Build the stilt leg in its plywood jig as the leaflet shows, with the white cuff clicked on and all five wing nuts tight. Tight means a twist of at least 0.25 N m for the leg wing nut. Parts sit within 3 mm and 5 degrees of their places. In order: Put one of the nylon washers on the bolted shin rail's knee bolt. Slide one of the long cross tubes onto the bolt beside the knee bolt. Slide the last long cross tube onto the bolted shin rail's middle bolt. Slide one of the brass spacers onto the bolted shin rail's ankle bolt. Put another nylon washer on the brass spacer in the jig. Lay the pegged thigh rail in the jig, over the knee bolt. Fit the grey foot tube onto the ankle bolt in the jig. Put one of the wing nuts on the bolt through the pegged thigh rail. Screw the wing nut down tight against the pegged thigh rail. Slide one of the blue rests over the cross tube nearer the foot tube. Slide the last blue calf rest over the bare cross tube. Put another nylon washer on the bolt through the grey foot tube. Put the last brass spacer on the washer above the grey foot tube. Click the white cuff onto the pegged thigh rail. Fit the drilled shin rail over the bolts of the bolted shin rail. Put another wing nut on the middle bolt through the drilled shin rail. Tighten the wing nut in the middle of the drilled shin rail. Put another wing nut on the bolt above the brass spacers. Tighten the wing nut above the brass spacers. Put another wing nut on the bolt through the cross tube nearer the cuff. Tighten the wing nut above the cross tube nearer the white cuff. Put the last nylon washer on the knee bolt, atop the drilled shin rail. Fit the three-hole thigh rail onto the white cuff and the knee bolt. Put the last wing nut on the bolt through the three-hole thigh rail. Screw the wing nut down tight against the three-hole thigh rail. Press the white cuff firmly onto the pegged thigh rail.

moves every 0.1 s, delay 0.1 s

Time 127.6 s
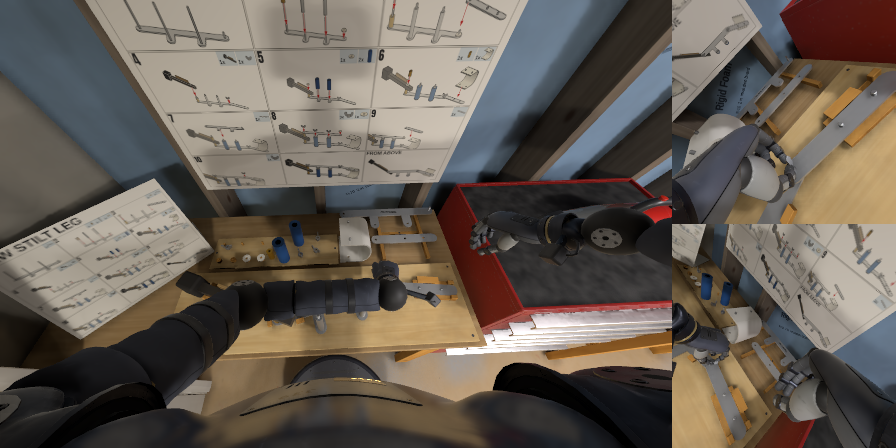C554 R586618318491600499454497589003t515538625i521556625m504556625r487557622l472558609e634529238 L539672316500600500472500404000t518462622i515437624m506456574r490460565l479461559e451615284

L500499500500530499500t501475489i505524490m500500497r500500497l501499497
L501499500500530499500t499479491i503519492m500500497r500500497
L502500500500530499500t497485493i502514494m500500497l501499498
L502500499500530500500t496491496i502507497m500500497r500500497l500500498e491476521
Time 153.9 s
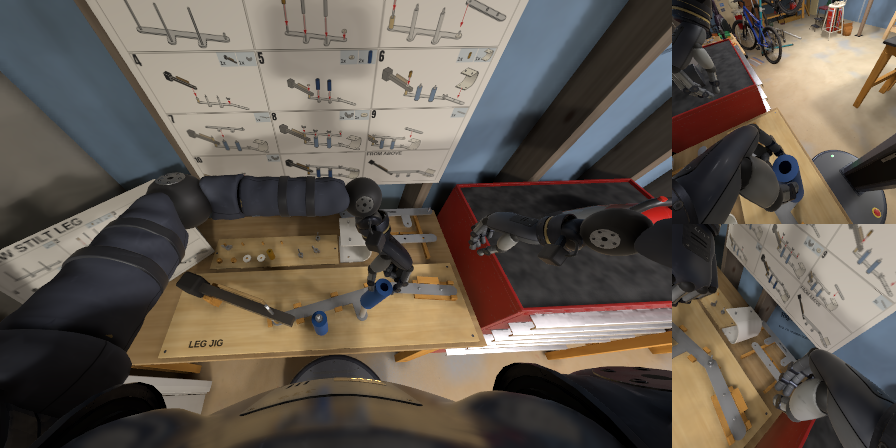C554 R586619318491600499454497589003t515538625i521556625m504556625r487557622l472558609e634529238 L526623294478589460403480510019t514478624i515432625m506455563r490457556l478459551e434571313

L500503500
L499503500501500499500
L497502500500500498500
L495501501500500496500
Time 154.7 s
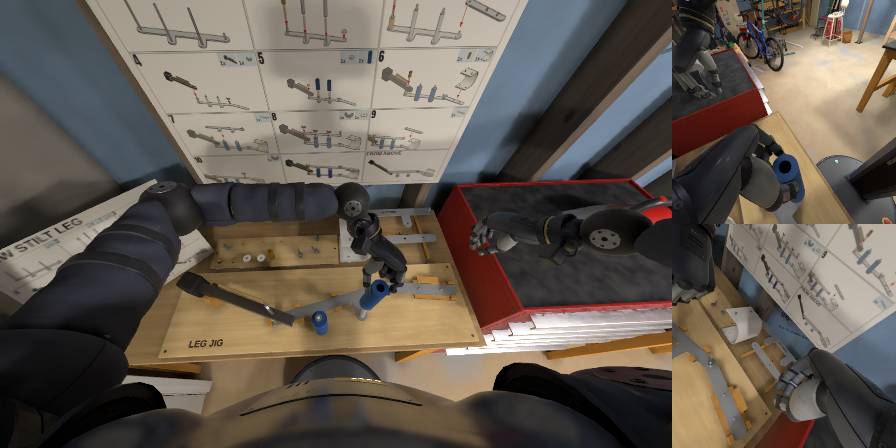C554 R586619318491600499454497589003t515538625i521556625m504556625r487557622l472558609e634529238 L524625294485590460401488510019t515478624i515432625m506455563r490457556l478459551e428575311

L492504501499500494500
L492504501499500494500
L492506501499500494500
L493508500499500496500
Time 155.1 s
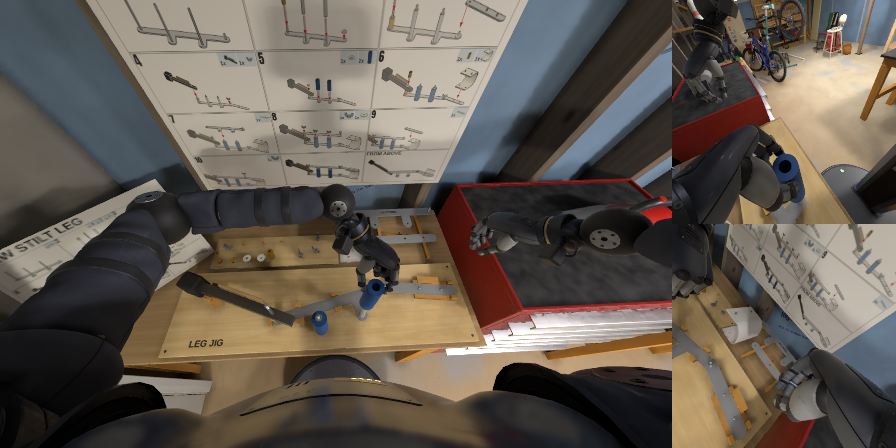C554 R586619318491600499454497589003t515538625i521556625m504556625r487557622l472558609e634529238 L521625295494591459401498510019t515477624i515431625m506455563r490457556l478459551e422578309

L500500500500500501500
hold
hold
hold
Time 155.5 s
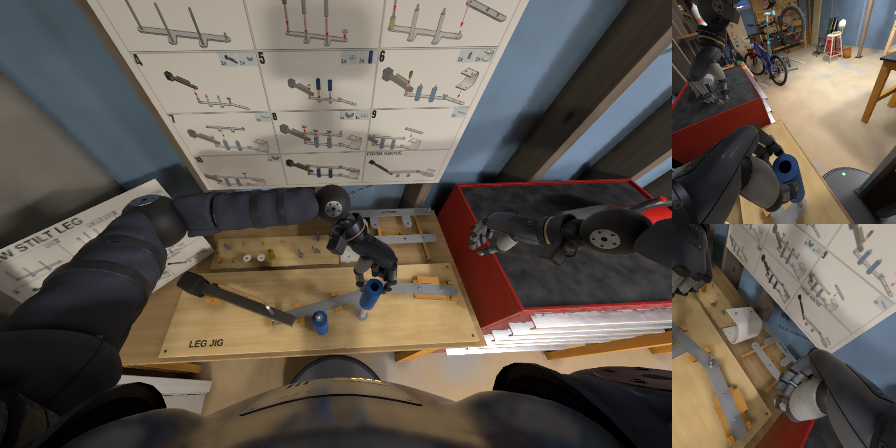C554 R586619318491600499454497589003t515538625i521556625m504556625r487557622l472558609e635529238 L521624295496591459400500510019t515477624i515431625m506455563r490457556l478459551e421579308

hold
L499501500500500499500
L500500500
L500494500
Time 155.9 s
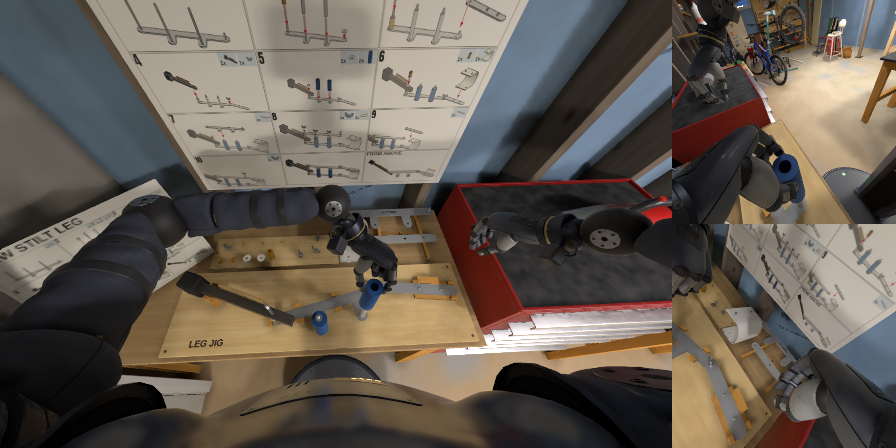C554 R586618318491600499454497588003t515538625i521556625m504556625r487557622l472558609e635529238 L521624295496591458400500510019t515477624i515431625m506455563r490457556l478459551e421579308

L500488500
L500489500
hold
hold
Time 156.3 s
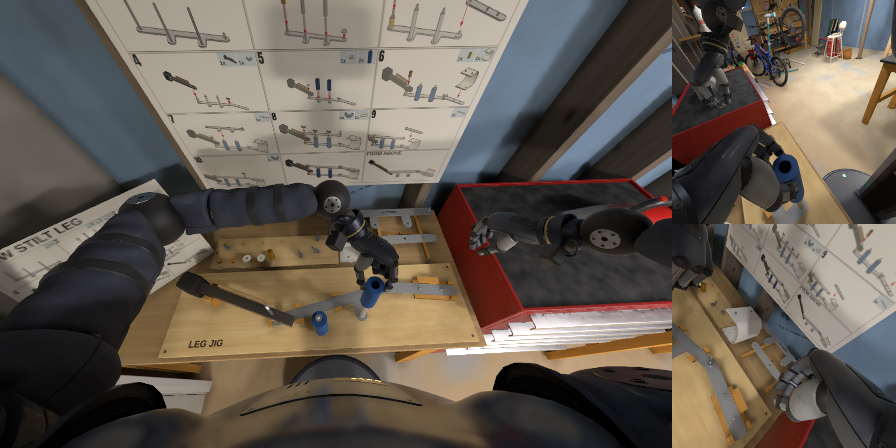C554 R586619318491600499454497589003t515538625i521556625m504556625r487557622l472558609e634529238 L521621294496591459400500510019t514477624i515431625m506455563r490457556l478459551e420577308

hold
hold
L503501499500500502500
L505502499500500504500
L506503499501500506500
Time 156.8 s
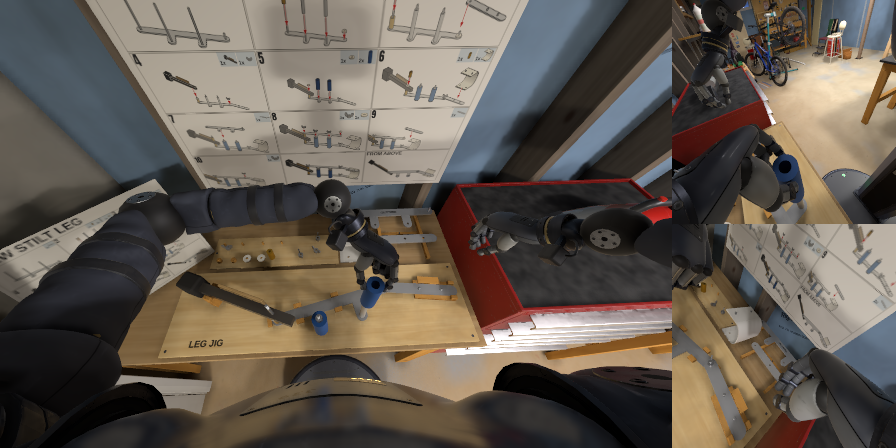C554 R586618318491600499454497589003t515538625i521556625m504556625r487557622l472558609e635529238 L521621294495591458400499510019t514477624i515431625m506455563r490457556l478459551e421577308

L506503499501500507500
L506502499501500507500
L506502499500500506500
L506502499500500506500
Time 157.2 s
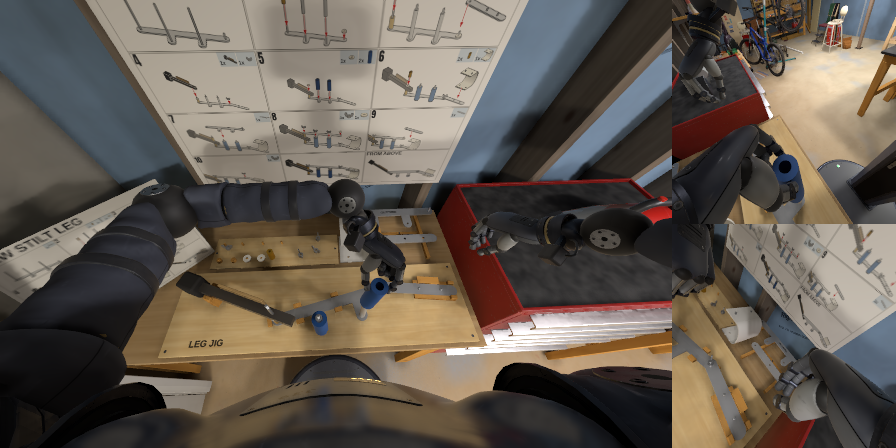C554 R586619318491600499454497589003t515538625i521556625m504556625r487557622l472558609e634529238 L523622294486590459401489510019t514477624i515431625m506455563r490457556l478459551e427575311

L505502500501500506500
L504503500501500504500
L502504499
L500504499
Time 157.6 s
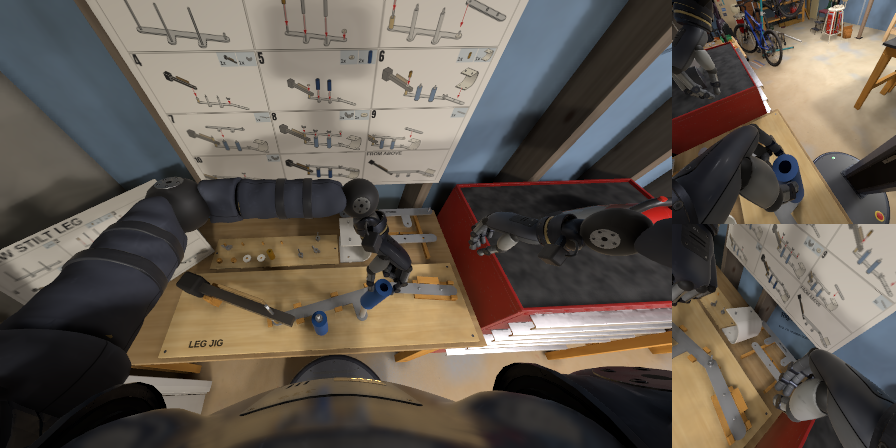C554 R586619318491600499454497589003t515538625i521556625m504556625r487557622l472558609e634529238 L525623294479589460402482510019t514477624i515431625m506455563r490457556l478459551e433573312

L499504500
L498503500
L497502500500500498500
L496501500500500496500
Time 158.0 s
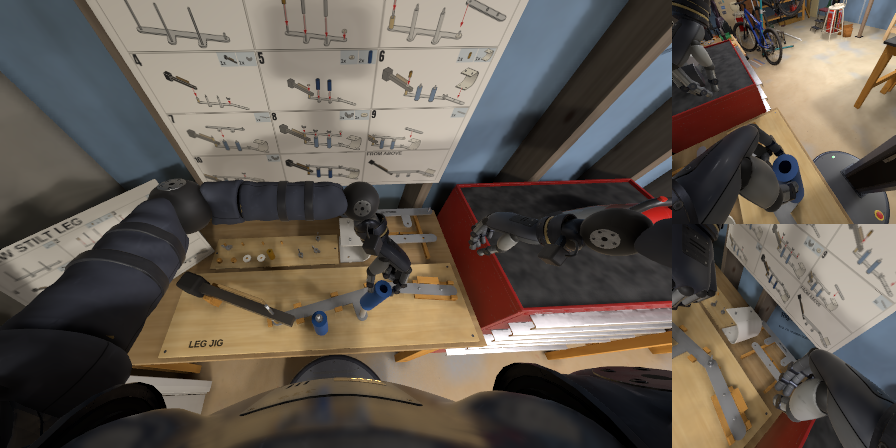C554 R586619318491600499454497589003t515538625i521556625m504556625r487557622l472558609e635529238 L525625294479589460402481510019t514477624i515431625m506455563r490457556l478459551e433574312

L494501501499500495500
L493501501499500494500
L492502501499500493500
L492503500500500493500
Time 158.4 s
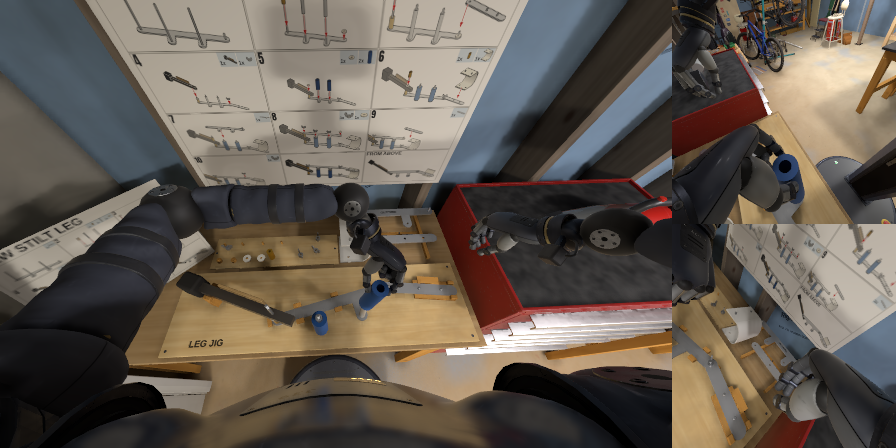C554 R586619318491600499454497589003t515538625i521556625m504556625r487557622l472558609e634529238 L523625294486590459401488510019t515477624i515431625m506455563r490457556l478459551e428576311

L492504501500500494500e485504495
L492505501499500494500e486506494
L493506501499500494500
L500500501500500501500t499480495
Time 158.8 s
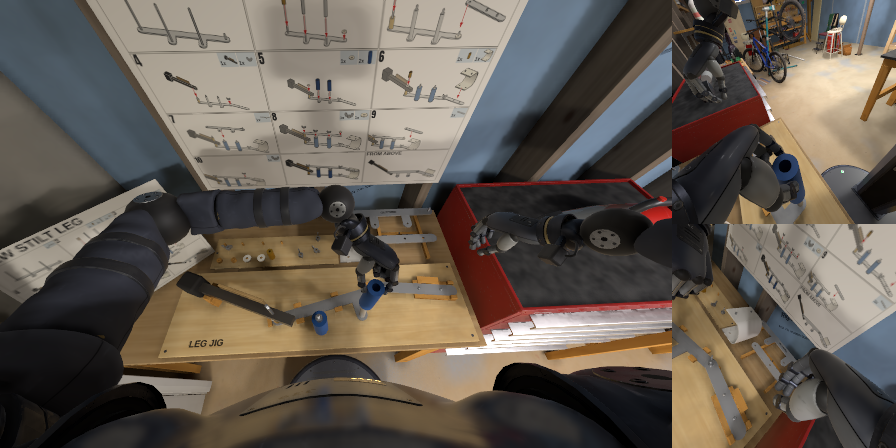C554 R586619318491600499454497589003t515538625i521556625m504556625r487557622l472558609e634529238 L521625295495591458400499510019t516477624i515431625m506455563r490457556l478459551e421578308

hold
hold
hold
hold
